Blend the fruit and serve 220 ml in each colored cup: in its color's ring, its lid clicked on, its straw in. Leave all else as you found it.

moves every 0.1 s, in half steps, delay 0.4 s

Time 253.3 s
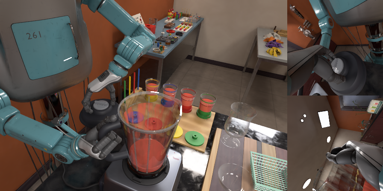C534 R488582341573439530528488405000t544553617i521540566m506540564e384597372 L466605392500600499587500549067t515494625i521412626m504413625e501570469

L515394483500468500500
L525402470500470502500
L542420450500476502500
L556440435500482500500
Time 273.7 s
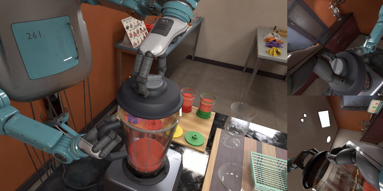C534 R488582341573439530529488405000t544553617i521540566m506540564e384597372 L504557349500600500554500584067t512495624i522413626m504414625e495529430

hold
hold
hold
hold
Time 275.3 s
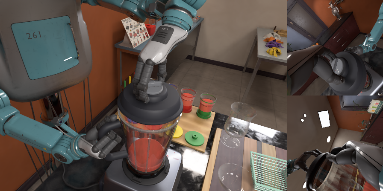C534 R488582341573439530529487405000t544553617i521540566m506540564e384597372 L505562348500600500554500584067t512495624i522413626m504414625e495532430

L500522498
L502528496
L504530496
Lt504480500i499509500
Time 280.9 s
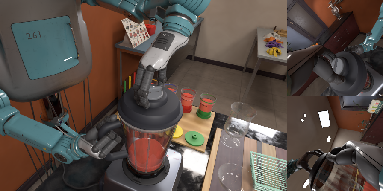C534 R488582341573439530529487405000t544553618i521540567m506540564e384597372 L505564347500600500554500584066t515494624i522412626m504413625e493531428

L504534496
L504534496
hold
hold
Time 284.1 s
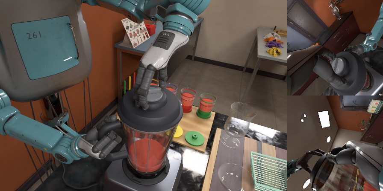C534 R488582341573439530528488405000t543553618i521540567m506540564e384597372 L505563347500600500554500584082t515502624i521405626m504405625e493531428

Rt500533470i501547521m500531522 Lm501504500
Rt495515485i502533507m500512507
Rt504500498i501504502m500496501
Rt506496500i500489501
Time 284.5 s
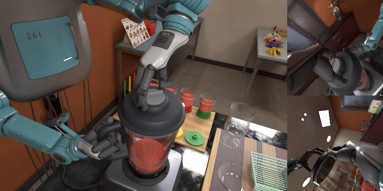C534 R487583340574441531529487405000t559577602i522560590m505564597e383597371 L505563346500600500554500584084t514502624i521404626m503402625e493531428

Ri500485500
R502500500500500502500i500489499m500499500
R502502498501502508500t503498500i500492500
R502504496501506512500t502499500
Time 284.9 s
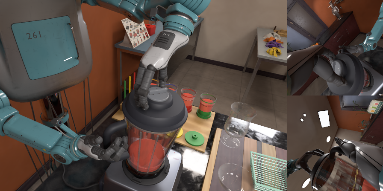C534 R488583340574439530529488405000t557601579i524599605m505586611e383597372 L505563347500600500554500584083t515502624i521405626m504405625e493531428

R504504496499508514500
R504504498499506516500
R502504498
R500502498500502504500
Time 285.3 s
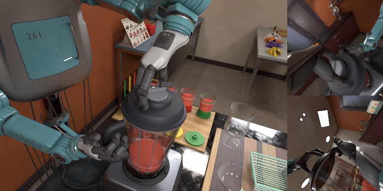C534 R488583340575441529528489405000t563596580i523583605m505584611e382597372 L505563347500600500554500584083t515502624i521405626m504405625e493531428

hold
hold
hold
hold
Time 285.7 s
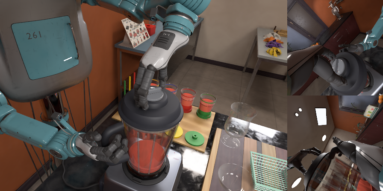C534 R489584339582449526525491404000t565595580i523580605m505584611e380598374 L505563347500600500554500584083t515502624i521405626m504405625e493531428

hold
hold
R502502498
hold
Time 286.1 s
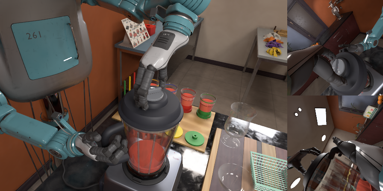C534 R489584339582449525525492403000t565595580i523580605m505584611e380599374 L505563347500600500554500584083t515502624i521405626m504405625e493531428

R500500500
hold
hold
R487500493 L500472500t500503500i500496500m500496500
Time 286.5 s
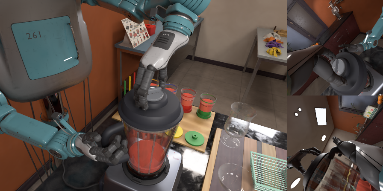C534 R489585339582449525525492403000t565595580i523580605m505584611e380598374 L505563347500600500554500584083t515502624i521405626m504405625e493531428

R476500484 L502444504
R468500479 L510436523e518466520
R462498477 L520448546e538488541
R450500474 L534468569
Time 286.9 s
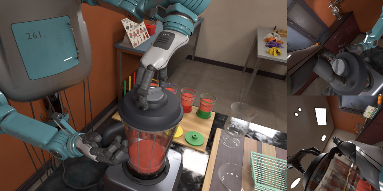C534 R489585339582449525525492403000t565595580i523580605m505584611e380598374 L505563347500600500554500584083t515502624i521405626m504405625e493531428

R437500469 L541486581
R437498467 L542492583
R449498472 L537494579
R473500484 L530496568
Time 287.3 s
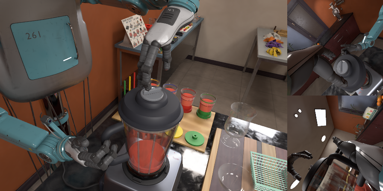C534 R481584334582449525525492403000t565595580i523580605m505584611e371600371 L508550354501600500554500584090t515505624i521401626m504401625e500526435

R492500497 L525496552
L515498529
hold
hold
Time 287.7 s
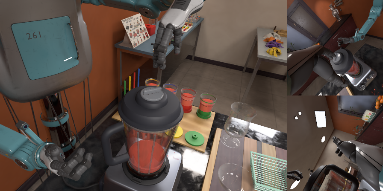C534 R470584328582449525525492403000t565595580i523580605m505584611e362599368 L516549369501600500554500584090t515505624i521401626m504401625e507531446

hold
hold
hold
hold
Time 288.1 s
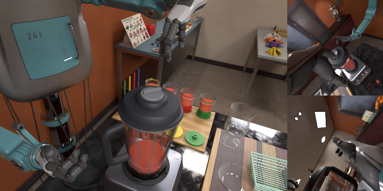C534 R469584328582449525525492403000t565595580i523580605m505584611e361599368 L520548376500600500554500584090t515505624i521401626m504401625e509532452

hold
hold
hold
R496474504 L513528511500488500500t501497500i500502500m500503500
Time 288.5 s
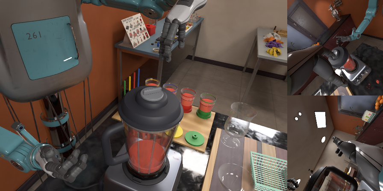C534 R469584328582449525525492403000t565595580i523580605m505584611e361599368 L519548376500600500554500584090t515505624i521401626m504401625e509532452

R491452515 L528556520500474500500t501492500i500507500m500509500
R480470542 L534574525500468500500t500488500i500511500m500512500e513548557
R466504565 L537580527500466500500t500489500i500510500m500512500
R458526574 L537582527500464500500t500489500i500510500m500512500
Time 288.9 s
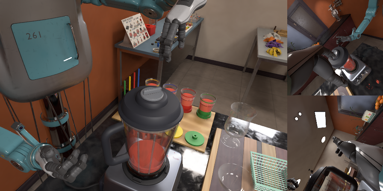C534 R469584328582449525525492403000t565595580i523580605m505584611e361599368 L519548376500600500554500584090t515505624i521401626m504401625e509532452

R459534576 L539582527498464500500t500489500i500510500m500512500
R460538574 L539582527498464500500t500490500i500510500m500512500
R460538572 L539582527500464500500t500490500i500511500m500505500
R467532561 L539582527500464500500t500498500i500505500m500504500
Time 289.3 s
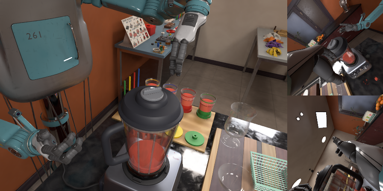C534 R464579336583450525525492403000t565595580i523580605m505584611e355601375 L526563381500600500534499594068t515494625i521411626m504412625e512541462

R476524546 L538582525500464500500t500498500i500504500
R486514523 L538582525500464500500t500499499i500503499
L539582527500464500500t500492498i500507498m500503499
L537582527500464500500t500499500i500501500m500501500
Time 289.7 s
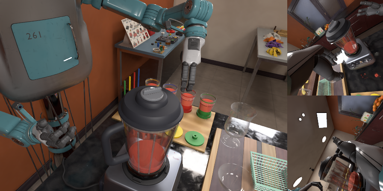C534 R455587352583449525524492403000t565595580i523580605m505584611e346601386 L535580387500600500507500600043t515482625i521423626m504426625e511551473

R502500500 L538582525500464498500t500495500i500503500m500502500
L538582525500464498500t500502501i500497501m500499501
L539582527500464500500
L539582527500464500500
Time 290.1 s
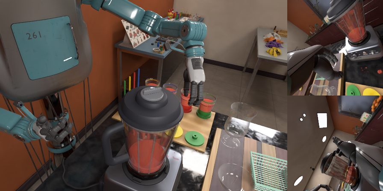C534 R452590358582449525525492403000t565595580i523580605m505584611e343600389 L544600393499600500477500597033t515477623i521431625m504428625e508561481

L536582525500464500500
L536582525500464498500
L536578525500466498500e486518479
L532570523500470500500
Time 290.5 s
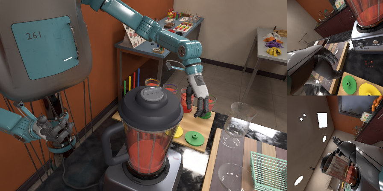C534 R452590358582449525525492403000t565595580i523580605m505584611e343600389 L551616398500600500454500589034t515477624i521429625m504428625e505565482

L526556518500476500500
L515532511502486498500
L506510503502494498500
hold
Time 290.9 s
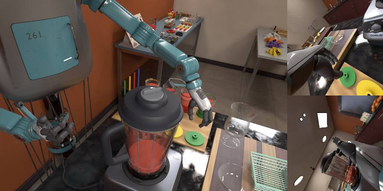C534 R452590358582449525525492403000t565595580i523580605m505584611e343600389 L559634404500600500432500574036t515478624i521428626m504428626e502571479

hold
hold
L498522500
L498546502
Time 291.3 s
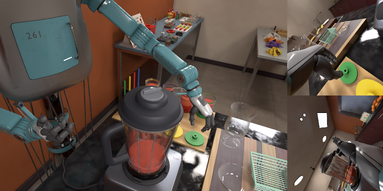C534 R452590358582449525525492403000t565595580i523580605m505584611e343600389 L563641406500600500424500565036t515478624i521428626m504428626e500572475

L498556502
L500552500
L500544500
L500532500
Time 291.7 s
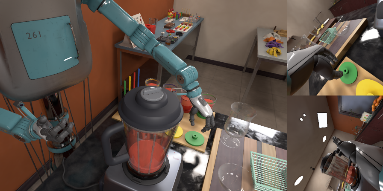C534 R452590358582449525525492403000t565595580i523580605m505584611e343600389 L563643406500600500424500565036t515478624i521428626m504428626e500573474

L500516500
hold
hold
hold
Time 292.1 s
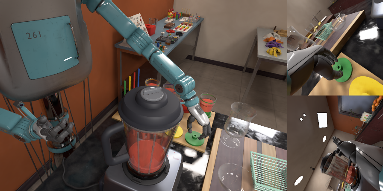C534 R452590358582449525525492403000t565595580i523580605m505584611e343600389 L563654407500600500424500565036t515478624i521428626m504428626e497574466

hold
Lt500494500i500506500m500506500
Lt500488500i500512500m500512500
Lt500488500i500513500m500513500
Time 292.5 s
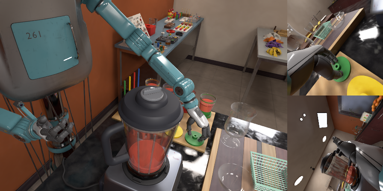C534 R452590358582449525525492403000t565595580i523580605m505584611e343600389 L563656407500600500424500565036t515478624i521428626m504428626e496574463

Lt500497500i500502500m500501500
Lt500496498i500503498m500501498
Lt501489496i500507497m500502498
Lt502484495i500511496m500505498
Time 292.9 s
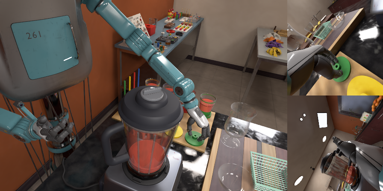C534 R452590358582449525525492403000t565595580i523580605m505584611e343600389 L563656407500600500424500565026t515474624i521433626m504433626e496574463

L500500500
Li499511497m500504499
hold
hold
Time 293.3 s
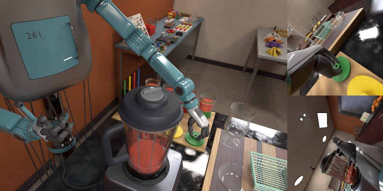C534 R452590358582449525525492403000t565595580i523580605m505584611e343600389 L563656407500600500424500565016t515468624i521438625m504438625e496574463

Li499511496m501504498
hold
L500482500
L500446500
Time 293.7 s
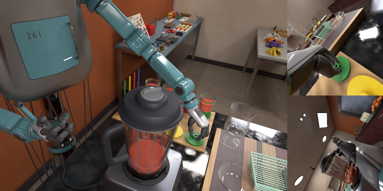C534 R452590358582449525525492403000t565595580i523580605m505584611e343600389 L563656407500600500424500565014t515467624i521438625m504439625e496574463

L502414504
L505396508498498500500
L512396519500494500500
L525402534500490502500e525466554
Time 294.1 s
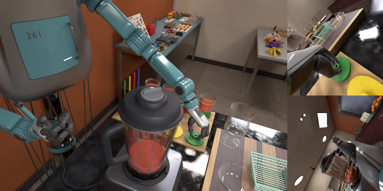C534 R452590358582449525525492403000t565595580i523580605m505584611e343600389 L563653406500600500424500565014t516468624i521438625m504440624e498574469

L541418553500486502500e524464548
L553444572500480500500e518470543
L562466583500476500500
L564484589500474500500
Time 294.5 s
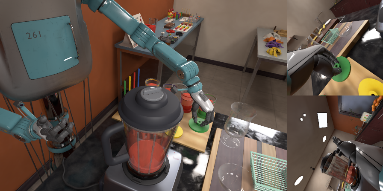C534 R452590358582449525525492403000t565595580i523580605m505584611e343600389 L565632410501600500422500562014t516468624i521438625m504440624e503569483

L566496588500474500500
R500500500 L566500588500474500500
L566500590500474500500
L566500590500472500500
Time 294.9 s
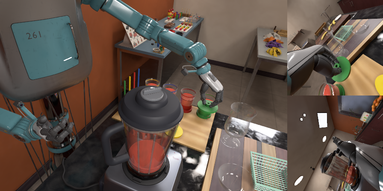C534 R452590358582449525525492403000t565595580i523580605m505584611e343600389 L575621423500600500414500552014t516468624i521438625m504440624e505565489

L559500581500474500500
L550500566500480498500
L534500545502488498500
L516500521502494500500
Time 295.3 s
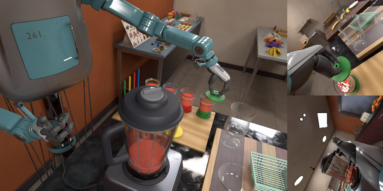C534 R452590358582449525525492403000t565595580i523580605m505584611e343600389 L591621445500600500405500531014t516468624i521438625m504440624e507560491

hold
L500500500
hold
hold
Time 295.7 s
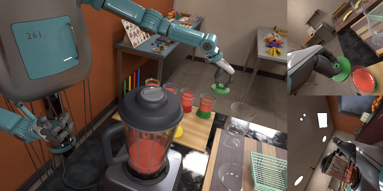C534 R452590358582449525525492403000t565595580i523580605m505584611e343600389 L599621457500600500402500519014t516468624i521438625m504440624e509557487

hold
L475502486
L446506475
L429512470
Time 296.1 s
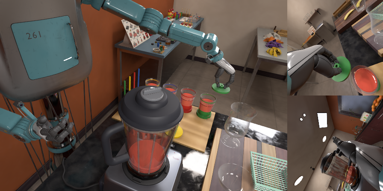C534 R452590358582449525525492403000t565595580i523580605m505584611e343600389 L600621458499600500402499518014t516468624i521438625m504440624e509557486

L433518472e481516552
L456528480500500500500
L481534490
L495528494
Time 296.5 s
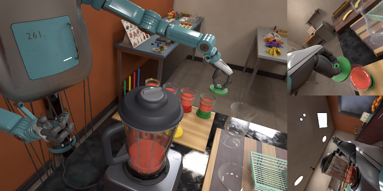C534 R452590358582449525525492403000t565595580i523580605m505584611e343600389 L593622455500600500402500519014t516468624i521438625m504440624e506562496

L500522500
L500518502
L500516500
R500500500 L498520500
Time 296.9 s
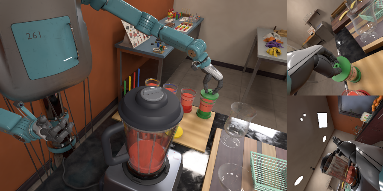C534 R452590358582449525525492403000t565595580i523580605m505584611e343600389 L585627451500600500402500518014t516468624i521438625m504440624e504564499

L498526500
L498526500
L500528500
hold
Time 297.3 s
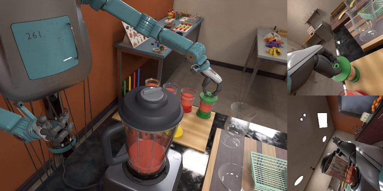C534 R452590358582449525525492403000t565595580i523580605m505584611e343600389 L585630451500600500402500518014t516468624i521439625m504440624e504565498

hold
hold
L498510502
L498494502
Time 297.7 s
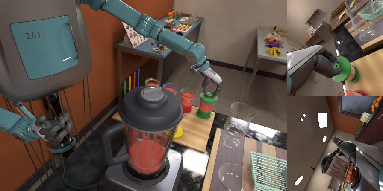C534 R451590358582449525525492403000t565595580i523580605m505584611e343600389 L585630451500600499402501518014t515468624i521439625m504440624e504565497

L500486500
L498480500
L498482498
L500492500
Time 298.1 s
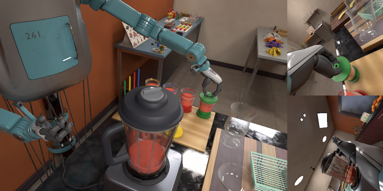C534 R452590358582449525525492403000t565595580i523580605m505584611e343600389 L585630451500600500402500519014t515468624i521439625m504440624e504565498

hold
hold
hold
hold
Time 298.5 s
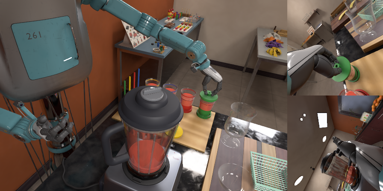C534 R452590358582449525525492403000t565595580i523580605m505584611e343600389 L584628451500600500402500518014t516468624i521439625m504440624e504565499

L500506500
L500516500
L500514500
hold
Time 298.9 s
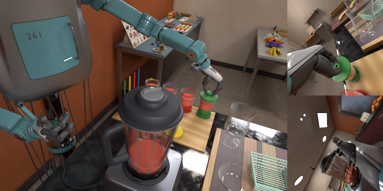C534 R452590358582449525525492403000t565595580i523580605m505584611e343600389 L585628451500600500402500518014t516468624i521439625m504440624e504564499

L498498500
hold
L500498500
L500500498t501488496i500508497m500503499
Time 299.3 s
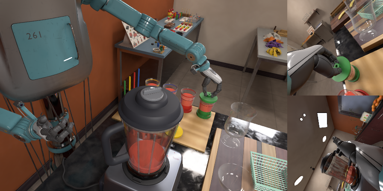C534 R452590358582449525525492403000t565595580i523580605m505584611e343600389 L585630451500600500402500518014t516468624i521439625m504440624e503565498

Lt500495499i500503499m500501500
Lt500501500i500499500m500499500
L500500500m500499500
Lt500502500i500498500m500498500
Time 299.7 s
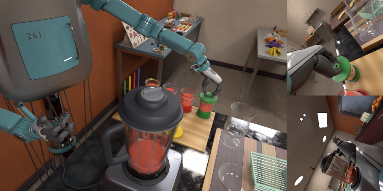C534 R452590358582449525525492403000t565595580i523580605m505584611e343600389 L585630451500600500402500518014t516468624i521439625m504440624e503565498

Lt500502500i500498500m500497500
Lt500505500i500495500m500494500
Lt500506500i500495500m500493500
Li500496500
